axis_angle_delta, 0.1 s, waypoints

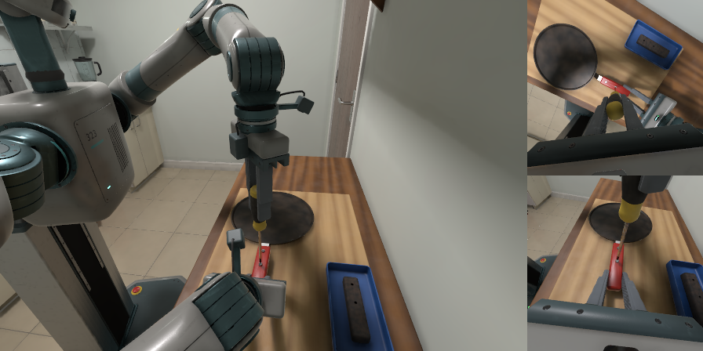R 473 -276 50, 19 68 -71, 96 -26 0, 30. L 487 -235 213, -1 1 -100, 35 -94 -1, 29. Base. Camera 455 -623 505, 9 87 -49, 99 -12 -2

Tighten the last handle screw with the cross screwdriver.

right position: 0.0 0.0 0.1; rotation: -0.22 -0.10 -0.97 0.2; gripper: 1.9
left position: -0.1 0.0 -0.5; rotation: -0.01 0.00 1.00 30.4; gripper: 0.0
base: 0.0 0.0 0.0
